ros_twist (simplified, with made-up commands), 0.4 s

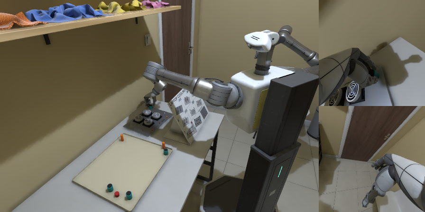R 427 -523 362, 0 0 -100, 100 0 0, 104, tips 9 -10 133, 25 112 135, 7 113 135, -11 113 131. L 744 315 41, 0 1 -100, -78 -62 0, 19, tips 16 -32 134, 26 -66 135, 7 -68 135, -11 -44 64. Base. Camera -539 856 819, 78 -38 -49, -46 -89 -5

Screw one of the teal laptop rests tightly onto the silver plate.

right_twist: {linear: {x: 0.000, y: 0.001, z: 0.000}, angular: {x: 0.00, y: 0.00, z: 0.00}}
right_gripper: {position: 0.104}
right_thumb: {thumb_x: 0.000, thumb_y: 0.000, thumb_z: 0.000}
right_index: {index_x: 0.000, index_y: 0.000, index_z: 0.000}
right_middle: {middle_x: 0.000, middle_y: 0.000, middle_z: 0.000}
right_ring: {ring_x: 0.000, ring_y: 0.000, ring_z: 0.000}
left_twist: {linear: {x: -0.003, y: -0.003, z: -0.001}, angular: {x: 0.00, y: 0.02, z: -1.68}}
left_gripper: {position: 0.004}
left_thumb: {thumb_x: 0.000, thumb_y: 0.000, thumb_z: 0.000}
left_index: {index_x: 0.000, index_y: 0.000, index_z: 0.000}
left_middle: {middle_x: 0.000, middle_y: 0.000, middle_z: 0.000}
left_ring: {ring_x: 0.000, ring_y: -0.002, ring_z: -0.005}
cmd_vel: {linear: {x: 0.000, y: 0.000}, angular: {z: 0.000}}
